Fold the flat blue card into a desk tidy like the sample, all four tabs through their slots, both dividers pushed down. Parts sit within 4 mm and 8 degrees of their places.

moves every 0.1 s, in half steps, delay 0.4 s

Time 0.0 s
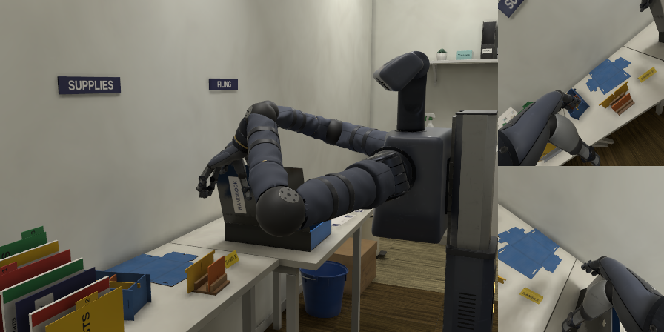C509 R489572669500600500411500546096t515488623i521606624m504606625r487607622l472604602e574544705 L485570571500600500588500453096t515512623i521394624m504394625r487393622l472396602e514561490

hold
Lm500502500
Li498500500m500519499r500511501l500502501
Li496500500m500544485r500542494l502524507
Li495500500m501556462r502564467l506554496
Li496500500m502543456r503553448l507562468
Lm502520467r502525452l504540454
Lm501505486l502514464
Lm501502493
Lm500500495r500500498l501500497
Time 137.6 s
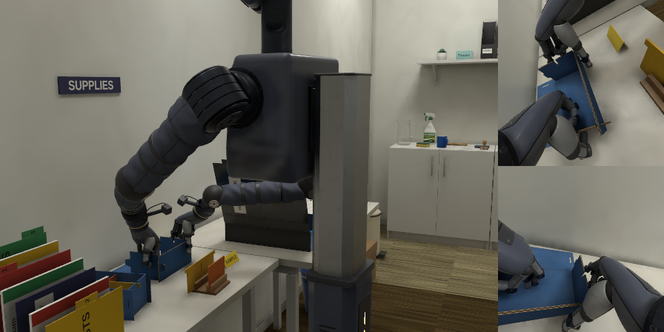C509 R441632660477597491437492577070t515488623i516602625m506545578r490540566l478539560e548579645 L424638627505595470480472406032t516479607i520465572m503399624r489399622l479461560e432557549

Rm500498497 Lm502499502r495488496
Rm500498497 Lm500499502r494489497
Rm500498496
Rm500498496
hold
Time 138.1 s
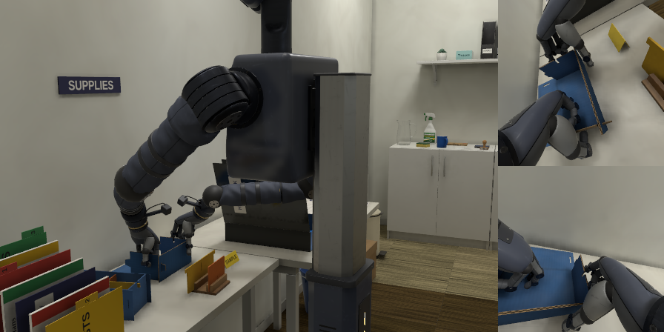C509 R441632660477597491437492577070t515488623i516601625m506544578r490540566l478539560e548579645 L424638627505595470481472406032t516479607i520465572m506399624r489395621l479461560e432557548

hold
Rm500499497
hold
hold
Rm500499499
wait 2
Rm500499500
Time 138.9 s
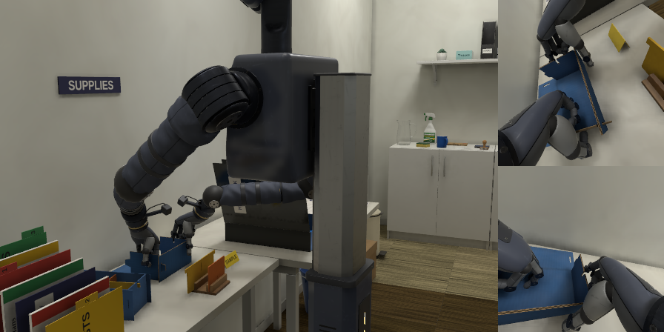C509 R441632661477597491437492577070t515488623i516601625m506543573r490540566l478539560e548579645 L424638627504596471481472406032t516479607i520465572m505399624r486391621l479461560e431557548

hold
Rm501499501
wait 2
Rm500500501e498518472
Re498532443
Re494536430
Re488534424
Re484532422
Rm499500501e478528421
Re473522420
Re469518422
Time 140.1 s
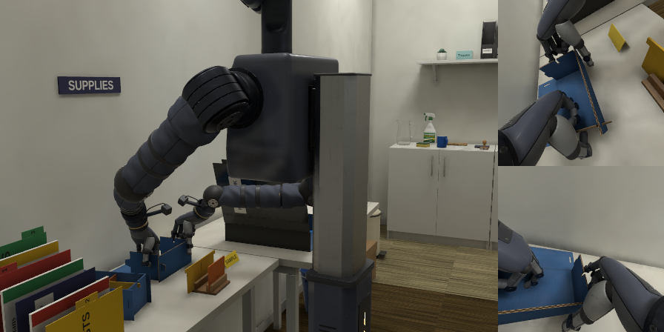C509 R441632660477597491437492577070t515488623i516601625m507543574r490540566l478539560e547584636 L424638627504596471481472406032t516479607i520465572m505399624r486391621l479461560e431558548

Re476510446
Rm500500501
hold
Rm501500501
hold
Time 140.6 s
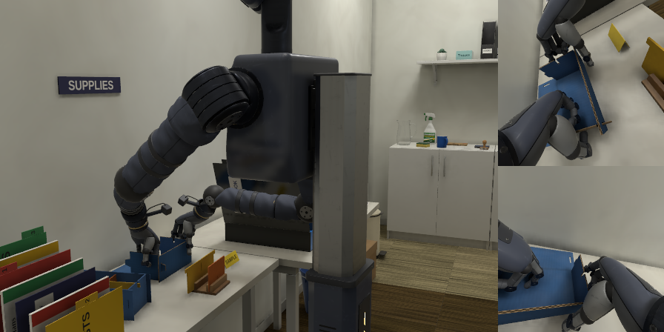C509 R441632660476597491437492577070t515488623i516601625m506543574r490540566l478539560e542590616 L424638627504596471481472406032t516479607i520465572m505399624r486391621l479461560e431557548

hold
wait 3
R502490503t500508501i500497500e512498514
R512472507t500515501i500489500e524494529
R511458509t500517497m500500499e521494527
R504452509499498498500t500515491
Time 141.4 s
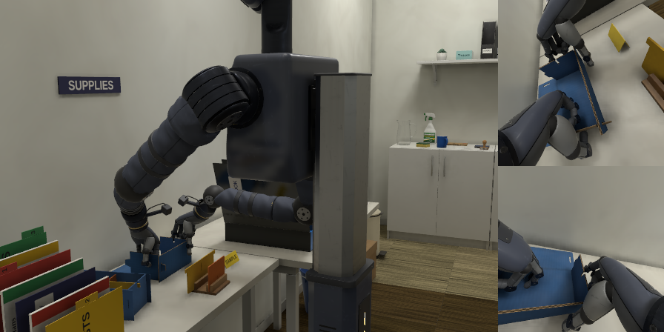C509 R441632660476597491437492577070t515488623i516601625m507543574r490540566l478539560e541590614 L424638627504596471481472406032t516479607i520465572m505399624r486391621l479461560e431557548

R493458507499492496500t500514483i499492489
R482470505501488494500t500510486i500488482 L502534482
R472486504504480492500t501512491i501489484 L514532474
R466498506503476491500t500504497i501491491 L526528466e498506494
R462504504503472491500t501504499i501497498 L537528461m501498502r504505502e495508489
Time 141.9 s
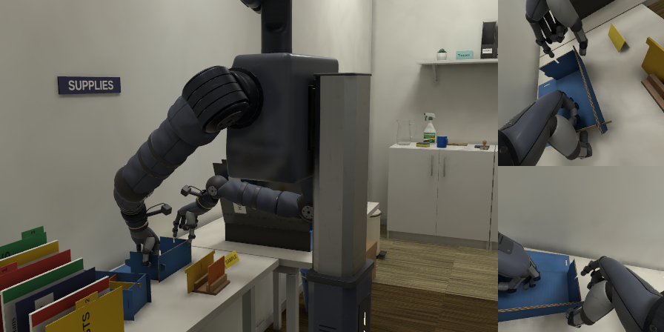C509 R443624661477597491437492577048t515504623i516590626m507543575r490540566l478539560e545589619 L424638627504596471481472406032t516479607i520465572m505398624r486391621l479461560e431557548

R462506501505470489500t500502499i500496499 L543528460m504501503r509514504
R461506499505468489500t500502499i500498499l500500499 L546528457m506504504r509515504
R460506501505468489500t500506499i501494498m500500498r500500498l501500498 L544528458m508506504
R460508501505468489500t500499500i500499500m499500500r500499500l501500500 L543530460m508506504
R461508502506468491500t501504500i501494499m500500499r500500499l500500499 L541528461m507504503
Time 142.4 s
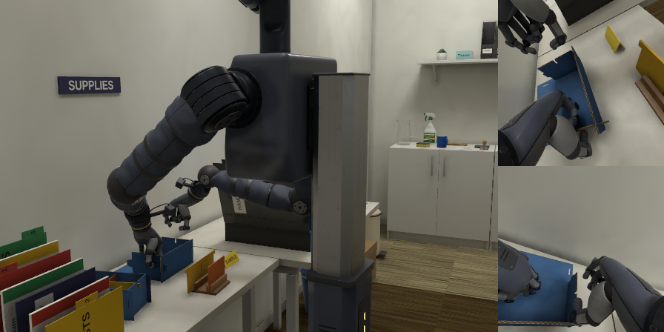C509 R437618662486599491423495563025t516519607i516574608m507544574r490540566l478539560e539587629 L427638625504595470482472406033t516478607i520465572m502396623r483385619l479461560e428558543

R462506501506468491500t501498500i500502501m500500501r500500501l500500501 L538528460m503497502
R464508500505470489500m500500501 L532528464485502496500m498488500
R467514501504474492500t500498500 L514530478m492484498
R469522501503478493500 L498534489m492484498
R473542503501486494500 L494534492m492484498r501501501
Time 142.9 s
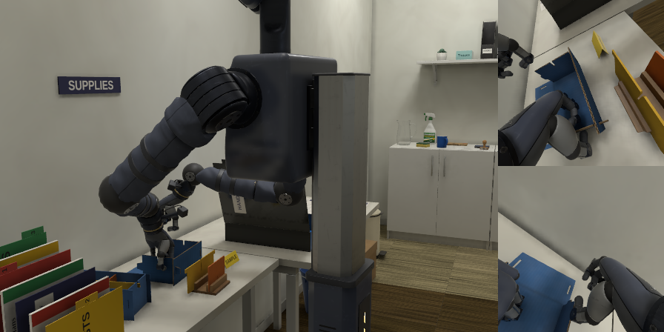C509 R427620661498600494407500537020t516523606i517570607m506544573r490540565l479539559e528582640 L437638618505595470482471406028t516478607i520465572m508406626r492400623l479461560e426561535

R476560507501492497500 Lm491484498
R481572508502496499500 Lm491485498
R484572508 Lm492485497
R488564508 Lm494485497
R490548507 Lm497484497
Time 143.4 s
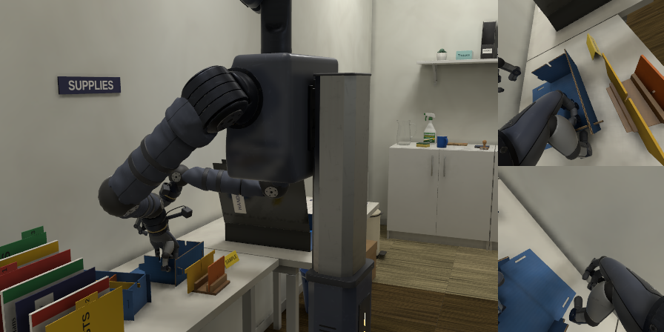C509 R419625661507600498401507515021t517522606i517572607m506543574r490540566l479539560e517577643 L440638617505595470481471406029t516478607i520465572m505404625r492401623l479461560e426562534

R493526504 Lm500486498
R495512503 Lm503488498
Lm504490499
Lm505493500
L498532487m504497502
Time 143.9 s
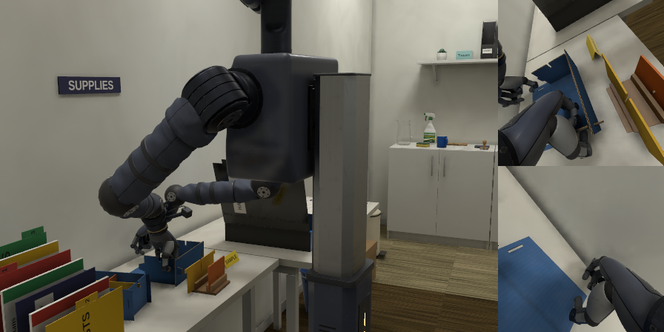C509 R416640662507600499401507513021t517522606i517572607m506544574r490540566l479539560e511577640 L440638617505595470480471406031t516478607i520465572m502400623r491402623l479461560e426562534

Lm502501503
R498502501 Lm499505504
R500502500 Lm497507504
Lm495507504
Lm494507504
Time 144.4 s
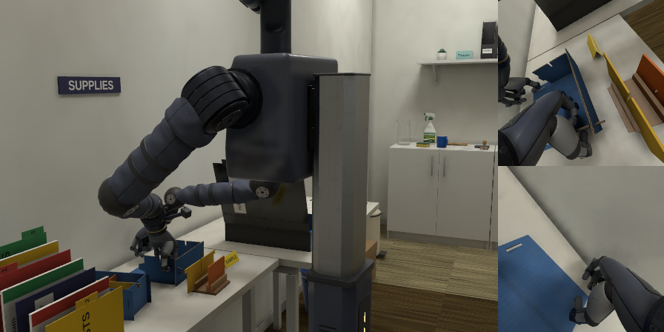C509 R415642662507600499401507514021t517522606i517572607m506544574r490540566l479539560e511577640 L439639617505595470481471406032t516478607i520465572m506397622r494403623l479461560e426562534

Lm493507504
hold
R494510499499496498500
R492522488499490498500
R490528485500490500500
